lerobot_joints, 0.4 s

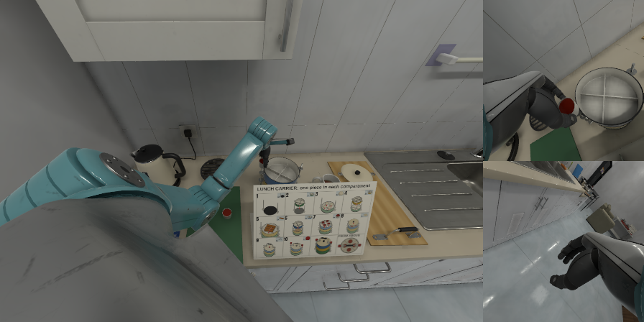R joints 18 67 -40 69 48 -31 44, 426 -607 111, -1 0 -100, 86 -50 0, 38, tips 15 20 124, 24 73 125, 7 73 125. L joints 23 15 1 102 -5 -99 49, 495 351 228, 2 -17 -99, -62 -77 12, 21, tips 15 -21 124, 15 -71 125, 6 -44 67. Torso joints 475. Base. Head 46 45. Camera 82 58 722, 50 51 -70, 72 -70 0
{"right_j1.pos": 17.9, "right_j2.pos": 67.4, "right_j3.pos": -39.6, "right_j4.pos": 69.1, "right_j5.pos": 47.7, "right_j6.pos": -31.4, "right_j7.pos": 43.7, "right_grip.pos": 39, "right_thumb_x.pos": 15.2, "right_thumb_y.pos": 20.4, "right_thumb_z.pos": 124.5, "right_index_x.pos": 23.8, "right_index_y.pos": 72.9, "right_index_z.pos": 125.5, "right_middle_x.pos": 6.7, "right_middle_y.pos": 73.0, "right_middle_z.pos": 124.9, "left_j1.pos": 23.5, "left_j2.pos": 14.5, "left_j3.pos": 0.6, "left_j4.pos": 101.8, "left_j5.pos": -4.8, "left_j6.pos": -99.0, "left_j7.pos": 49.1, "left_grip.pos": 22, "left_thumb_x.pos": 15.2, "left_thumb_y.pos": -20.8, "left_thumb_z.pos": 124.4, "left_index_x.pos": 14.7, "left_index_y.pos": -70.9, "left_index_z.pos": 125.3, "left_middle_x.pos": 6.4, "left_middle_y.pos": -43.6, "left_middle_z.pos": 67.3, "t1.pos": 474.9, "forward.pos": 0.0, "left.pos": 0.0, "turn_left.pos": 0.0, "pan.pos": 45.7, "tilt.pos": 44.8}

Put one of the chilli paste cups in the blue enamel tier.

{"right_j1.pos": 17.9, "right_j2.pos": 67.4, "right_j3.pos": -39.6, "right_j4.pos": 69.0, "right_j5.pos": 47.8, "right_j6.pos": -31.3, "right_j7.pos": 43.6, "right_grip.pos": 39, "right_thumb_x.pos": 15.2, "right_thumb_y.pos": 20.3, "right_thumb_z.pos": 124.5, "right_index_x.pos": 23.8, "right_index_y.pos": 73.1, "right_index_z.pos": 125.5, "right_middle_x.pos": 6.7, "right_middle_y.pos": 73.2, "right_middle_z.pos": 125.0, "left_j1.pos": 38.6, "left_j2.pos": 11.8, "left_j3.pos": -12.4, "left_j4.pos": 79.6, "left_j5.pos": -5.0, "left_j6.pos": -91.6, "left_j7.pos": 59.0, "left_grip.pos": 7, "left_thumb_x.pos": 15.4, "left_thumb_y.pos": -26.2, "left_thumb_z.pos": 123.7, "left_index_x.pos": 15.3, "left_index_y.pos": -65.6, "left_index_z.pos": 124.5, "left_middle_x.pos": 6.4, "left_middle_y.pos": -43.6, "left_middle_z.pos": 67.2, "t1.pos": 475.1, "forward.pos": 0.0, "left.pos": 0.1, "turn_left.pos": 0.0, "pan.pos": 45.6, "tilt.pos": 44.8}
